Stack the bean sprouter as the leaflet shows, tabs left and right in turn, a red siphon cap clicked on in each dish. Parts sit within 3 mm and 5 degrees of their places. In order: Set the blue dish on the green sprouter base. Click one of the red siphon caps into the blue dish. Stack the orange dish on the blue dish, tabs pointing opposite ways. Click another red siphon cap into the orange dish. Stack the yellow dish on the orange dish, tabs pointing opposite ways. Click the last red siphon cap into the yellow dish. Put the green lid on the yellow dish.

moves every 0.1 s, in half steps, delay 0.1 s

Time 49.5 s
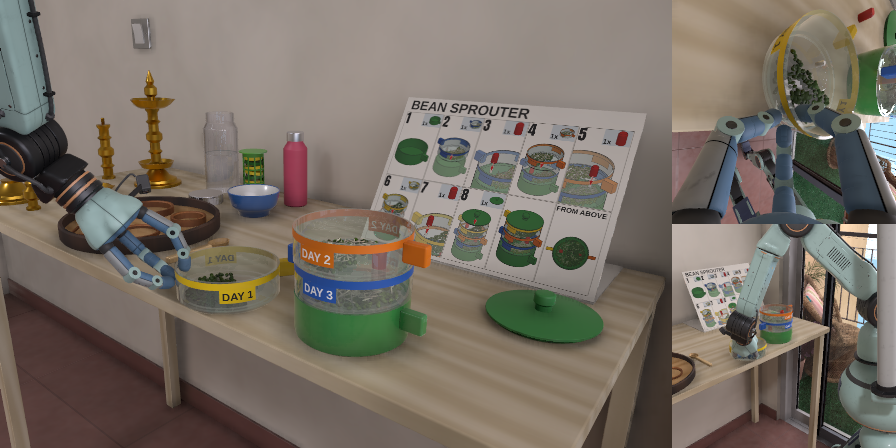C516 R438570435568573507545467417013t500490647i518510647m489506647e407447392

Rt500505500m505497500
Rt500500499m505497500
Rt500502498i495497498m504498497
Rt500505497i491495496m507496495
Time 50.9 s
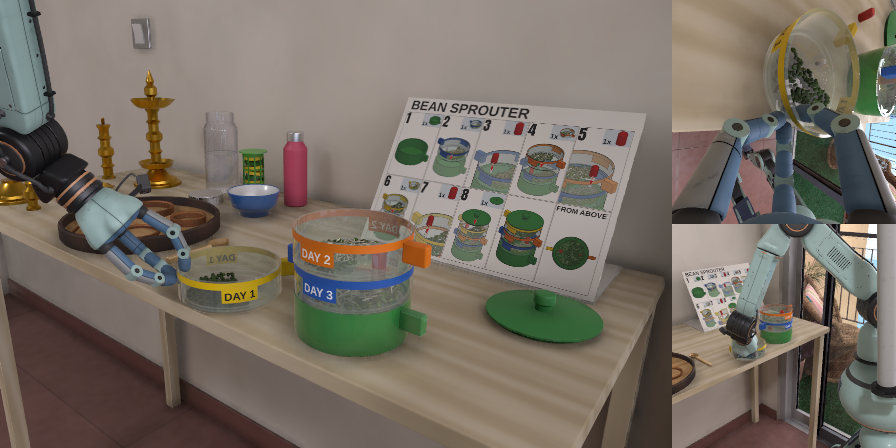C516 R438570435567573507545467417008t500493646i518510647m493504646e407447392

R504440498498496499500
R507426495498490499500
R517414488498482499500t500504498i493496496
R530404483498474499500i493495496m506497497
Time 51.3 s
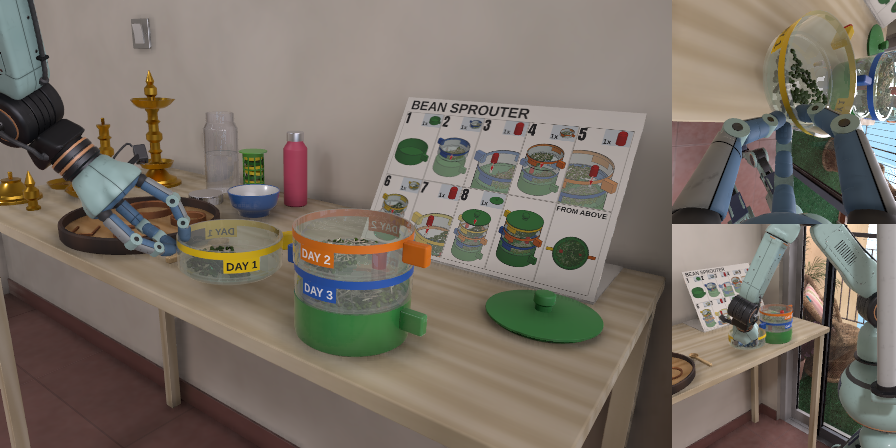C516 R439556434567574511549467420008t500493646i518510647m493504646e409439384

R543394476500462500500t500505498i492495496m507496496
R553390471500452500500
R566400464500448500500
R576420459501448498500
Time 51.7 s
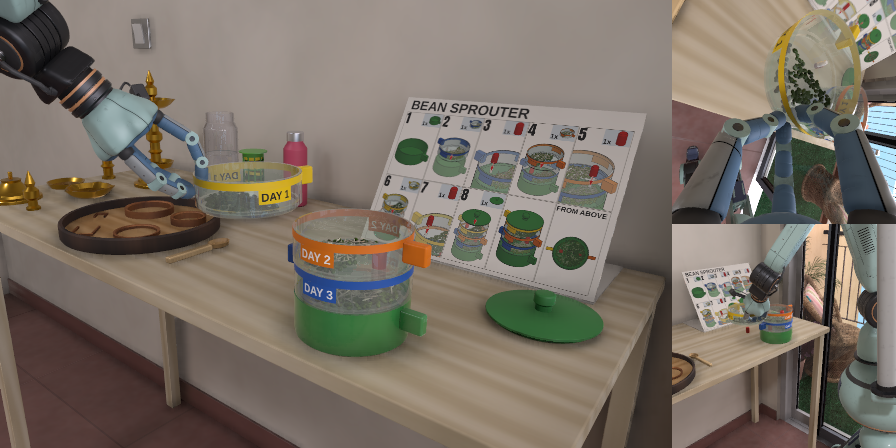C516 R449534429560574530571467438007t500494646i517510647m493504646e416424358

R581442458501454498500
R576462459500462500500
R561478467499470502500
R548488477499474502500
